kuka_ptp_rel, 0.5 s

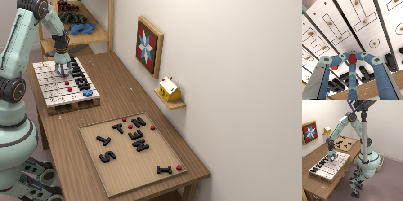R joints -48 22 112 -10 40 28, 284 332 107, -1 0 -100, 89 46 -1, 19, tips 0 -18 146, 14 8 146, -16 9 146. Torso joints 246. Base. Camera -41 -1250 1077, 42 70 -58, 88 -46 9

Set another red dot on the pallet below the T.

PTP_REL {A1 0.27, A2 1.11, A3 -0.21, A4 -0.15, A5 -0.93, A6 -0.05}
GRIP(4.3)
